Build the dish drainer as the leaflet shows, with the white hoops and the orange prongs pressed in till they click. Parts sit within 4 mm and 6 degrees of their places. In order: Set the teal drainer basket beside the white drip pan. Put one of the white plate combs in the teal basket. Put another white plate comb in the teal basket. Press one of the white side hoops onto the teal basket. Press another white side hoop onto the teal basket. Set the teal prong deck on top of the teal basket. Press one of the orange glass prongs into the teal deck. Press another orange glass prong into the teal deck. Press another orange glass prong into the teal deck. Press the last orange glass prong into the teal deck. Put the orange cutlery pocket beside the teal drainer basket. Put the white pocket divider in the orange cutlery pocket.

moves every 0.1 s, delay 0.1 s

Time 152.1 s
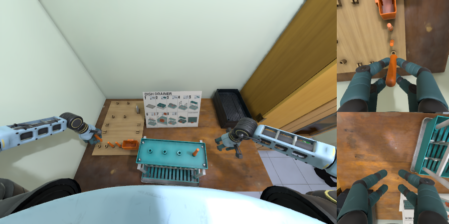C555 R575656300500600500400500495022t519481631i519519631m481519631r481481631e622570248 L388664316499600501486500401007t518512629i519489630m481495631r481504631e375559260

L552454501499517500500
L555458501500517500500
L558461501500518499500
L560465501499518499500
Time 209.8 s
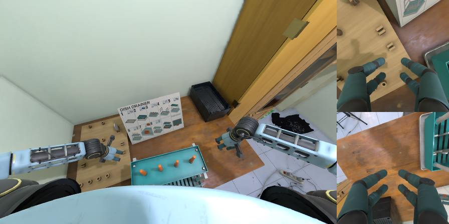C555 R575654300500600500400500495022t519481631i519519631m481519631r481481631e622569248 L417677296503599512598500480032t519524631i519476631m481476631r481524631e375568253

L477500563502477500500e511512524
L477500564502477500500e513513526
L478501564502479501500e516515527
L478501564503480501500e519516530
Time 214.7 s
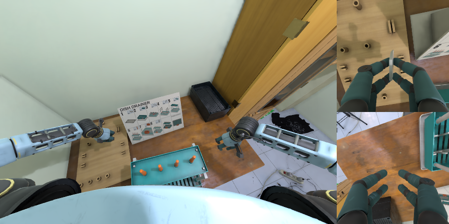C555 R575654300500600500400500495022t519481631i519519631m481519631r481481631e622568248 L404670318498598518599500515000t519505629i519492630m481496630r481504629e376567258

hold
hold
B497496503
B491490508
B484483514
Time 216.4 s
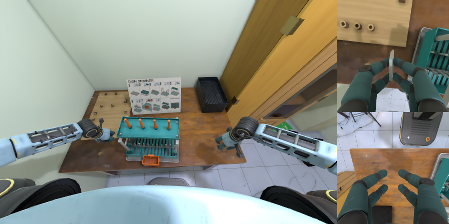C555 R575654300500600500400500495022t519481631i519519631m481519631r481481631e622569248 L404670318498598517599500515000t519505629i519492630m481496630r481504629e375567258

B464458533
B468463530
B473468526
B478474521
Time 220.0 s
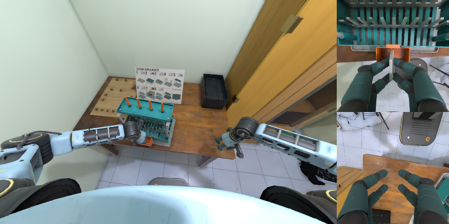C555 R575654300500600500400500495022t519481631i519519631m481519631r481481631e622568248 L455673316500598519598504479000t519505629i519493630m481496630r481504629e393586274

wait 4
Lt500471480i500544456
L499499499
hold
hold
L498503500500501500500
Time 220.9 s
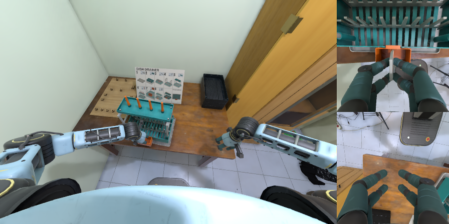C555 R575655300500600500400500495022t519481631i519519631m481519631r481481631e622568248 L455674317500598519598503479000t519505629i519493630m481496630r481504629e394587274

L498506500
L498508499e503501503
L499508499
L500508500
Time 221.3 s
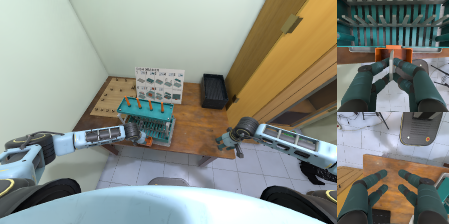C555 R575654300500600500400500495022t519481631i519519631m481519631r481481631e622568248 L455676317501598519598504478000t519505629i519493630m481496630r481504629e394588274

L499508499
hold
hold
hold
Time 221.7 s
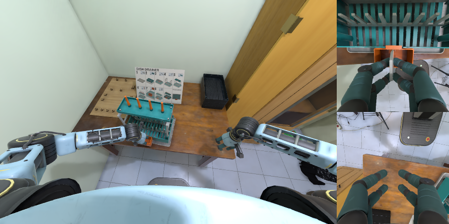C555 R575654300500600500400500495022t519481631i519519631m481519631r481481631e622568248 L455678317501598519598504478000t519505629i519493630m481496630r481504629e395588275

L500498499
L500494499
hold
hold
hold
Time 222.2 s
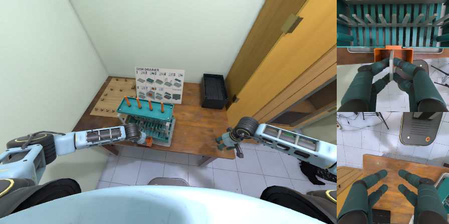C555 R575654300500600500400500495022t519481631i519519631m481519631r481481631e622568248 L455677317501598519598503478000t519505629i519493630m481496630r481504629e394588275

hold
L500501499500501501500
L500503499
L500504499
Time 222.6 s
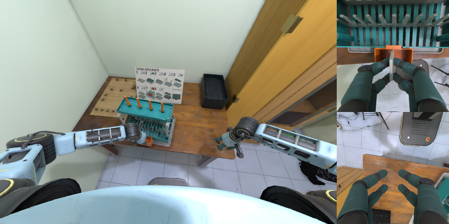C555 R575654300500600500400500495022t519481631i519519631m481519631r481481631e622568248 L455677317500598519597504478000t519505629i519493630m481496630r481504629e394588275

L500505499
hold
hold
hold
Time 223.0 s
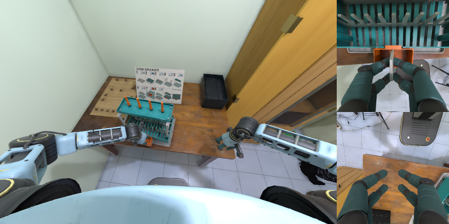C555 R575654300500600500400500495022t519481631i519519631m481519631r481481631e622568248 L455678317500598519597504478000t519505629i519493630m481496630r481504629e395588275

hold
L499498499
L499494499
hold
hold
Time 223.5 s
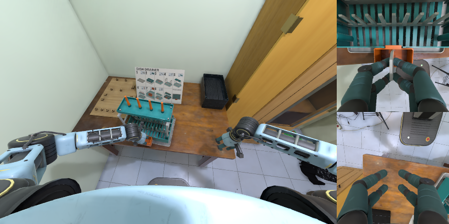C555 R575654300500600500400500495022t519481631i519519631m481519631r481481631e622568248 L455677317500598519597504478000t519505629i519493630m481496630r481504629e395588275

hold
L500499499
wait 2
L500501499
L500503499i501544455
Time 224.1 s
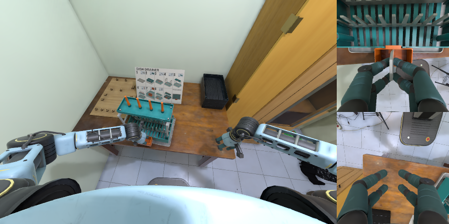C555 R575654300500600500400500495022t519481631i519519631m481519631r481481631e622568248 L455676317500598519597504478000t519505629i519493630m481496630r481504629e395588275

L499505499
L499505499500500499500
L500504499
hold
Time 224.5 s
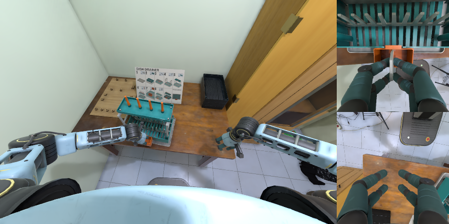C555 R575654300500600500400500495022t519481631i519519631m481519631r481481631e622568248 L455678317500598519597504478000t519505629i519493630m481496630r481504629e395588275

hold
hold
L499498500
L499495499
L499494499
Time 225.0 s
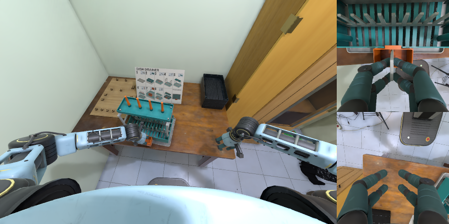C555 R575654300500600500400500495022t519481631i519519631m481519631r481481631e622568248 L455678317501598519597504478000t519505629i519493630m481496630r481504629e395588275

hold
hold
hold
hold
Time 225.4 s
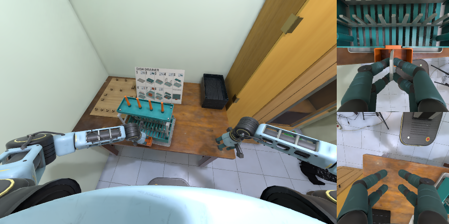C555 R575654300500600500400500495022t519481631i519519631m481519631r481481631e622568248 L455676317501598519597503478000t519506630i519493630m481496630r481504629e394588274

L500502500
L501503500499500501500
L501505500
L501505500
hold
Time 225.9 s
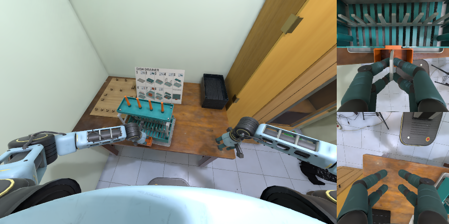C555 R575654300500600500400500495022t519481631i519519631m481519631r481481631e622568248 L455677317500598518597504478000t519506630i519493630m481496630r481504629e395588275

hold
L499500499
L499500499
hold
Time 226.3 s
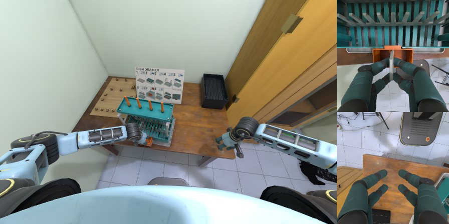C555 R575654300500600500400500495022t519481631i519519631m481519631r481481631e622568248 L455678317500598518597504478000t519506630i519493630m481496630r481504629e396589275

hold
L500508499
L500517499
L500523499e509508502
L500526499e510508502
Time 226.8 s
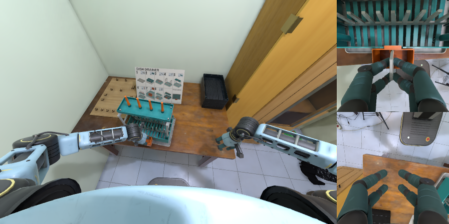C555 R575654300500600500400500495022t519481631i519519631m481519631r481481631e622568248 L455681317500598518597504478000t519506630i519493630m481496630r481504629e397590275

L499525499
L499522499
L499514499
hold
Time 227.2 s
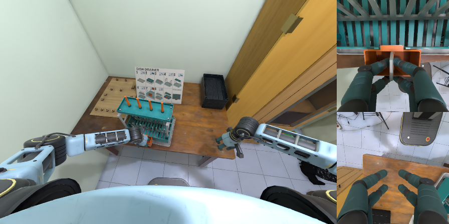C555 R575654300500600500400500495022t519481631i519519631m481519631r481481631e622568248 L455689317500598517597504478000t519506630i519493630m481496630r481504629e400593275

L500502499
hold
Lt499472481i501544454
hold
Lt500484492i501528482m500525484r500475484
L500500499t501500500i500499500m500501500r500501500
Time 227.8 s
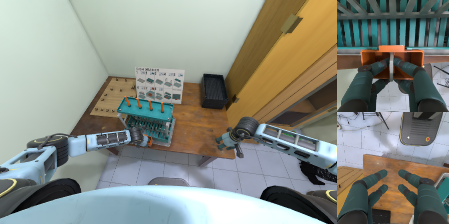C555 R575654300500600500400500495022t519481631i519519631m481519631r481481631e622568248 L455691317500598518597504478000t518506630i519493630m481495630r481504630e401594275

L499499499t501502500i500498500m500498500r500502500
Lt500504500i500496500m500496500r500504500
Lt500504499i500497499m500496499r500503499
Lt500503500
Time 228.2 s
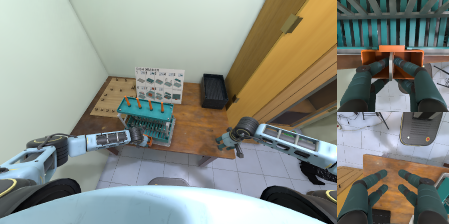C555 R575654300500600500400500495022t519481631i519519631m481519631r481481631e622568248 L455691317500598518597504478004t519509630i519489630m481492630r481508630e401593275

Lt500503500i500499500m500496500r500504500
Lt500503501i500499501m500496501r500504501
Li500498501m500496501
Lr500503501
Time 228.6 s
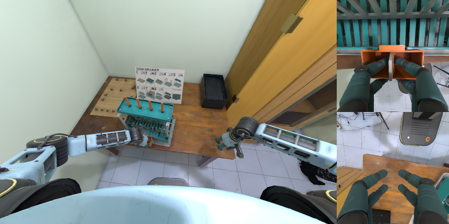C555 R575654300500600500400500495022t519481631i519519631m481519631r481481631e622568248 L455690317500598518597504478010t519513630i519487630m481488630r481512630e401593275

Lt500501501
hold
hold
hold
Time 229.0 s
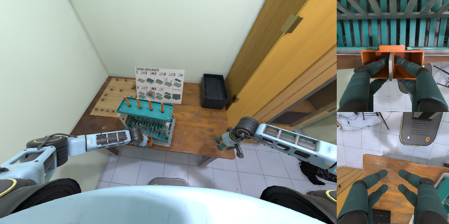C555 R575654300500600500400500495022t519481631i519519631m481519631r481481631e622568248 L455691317500598518597504478012t519514631i519486631m481486631r481514631e401593275

hold
hold
hold
hold
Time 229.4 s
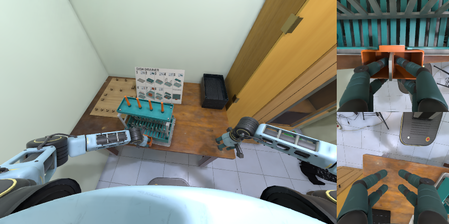C555 R575654300500600500400500495022t519481631i519519631m481519631r481481631e622568248 L455691317500598518597504478012t519514631i519486631m481486631r481514631e401593275

hold
hold
hold
hold
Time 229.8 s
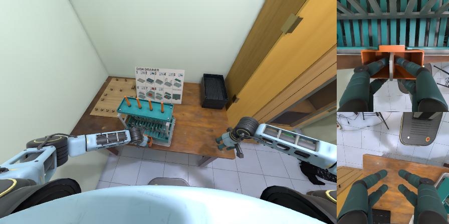C555 R575654300500600500400500495022t519481631i519519631m481519631r481481631e622568248 L455691317500598518597504478012t519514631i519486631m481486631r481514631e401593275

L500490497
L500479496
L500469494
L499465493
L500468493
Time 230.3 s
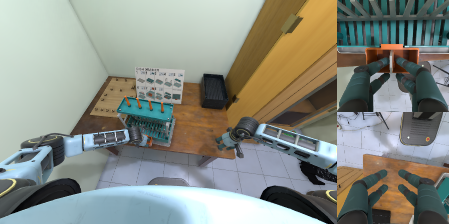C555 R575654300500600500400500495022t519481631i519519631m481519631r481481631e622568248 L455685316500598518597504478012t519514631i519486631m481486631r481514631e398591275

L500474495e490488501
L499484496
L499492498
hold
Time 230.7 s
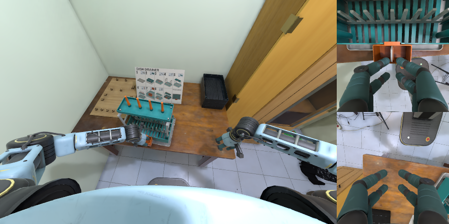C555 R575654300500600500400500495022t519481631i519519631m481519631r481481631e622568248 L455676315500598518597504478012t519514631i519486631m481486631r481514631e394588274

hold
L500499499
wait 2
L499492495t500506500i500494500m500494500r500506500
L498483490t500518500i500482500m500482500r500518500
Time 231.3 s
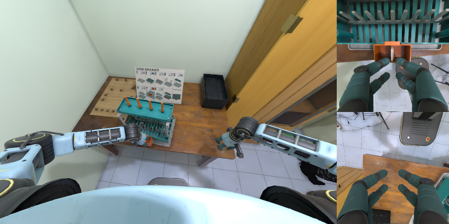C555 R575654300500600500400500495022t519481631i519519631m481519631r481481631e622568248 L455675314500598518597504478012t519514631i519486631m481486631r481514631e394587275

L496472484t500528500i500472500m500472500r500528500
L495464479m500477500r500523500
L494458476
L494455475501500500500
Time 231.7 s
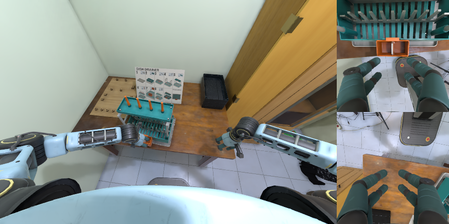C555 R575654300500600500400500495022t519481631i519519631m481519631r481481631e622568248 L454668310500598518597504478060t519539632i519463631m481463631r481537631e390584272

L495458476
L495463479
L496471483e489484494
L497478488
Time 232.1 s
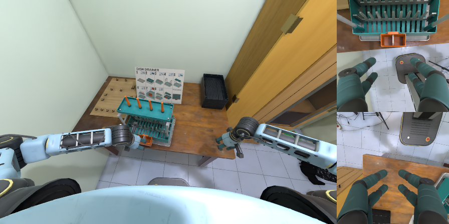C555 R575654300500600500400500495022t519481631i519519631m481519631r481481631e622568248 L453654303500598519597504478070t519543631i519457631m481458631r481543631e384578268

L498487492
hold
hold
hold
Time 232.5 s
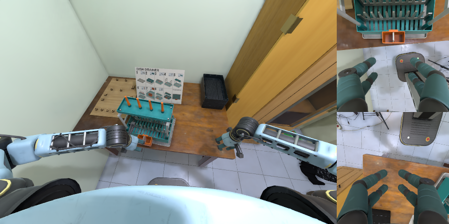C555 R575655300500600500400500495022t519481631i519519631m481519631r481481631e622569248 L452648300500598519597504478070t519543631i519457631m481458631r481543631e382575267

hold
hold
hold
hold
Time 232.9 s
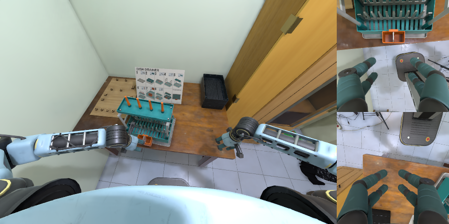C555 R575655300500600500400500495022t519481631i519519631m481519631r481481631e622569248 L452648300500598519597504478070t519543631i519457631m481458631r481543631e382575267

hold
hold
hold
hold
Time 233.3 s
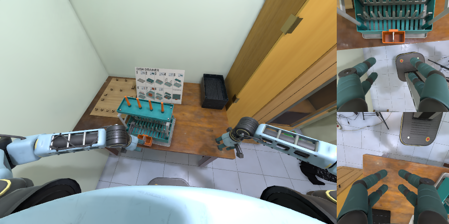C555 R575655300500600500400500495022t519481631i519519631m481519631r481481631e622569248 L452648300500598519597504478070t519543631i519457631m481458631r481543631e382575267

done
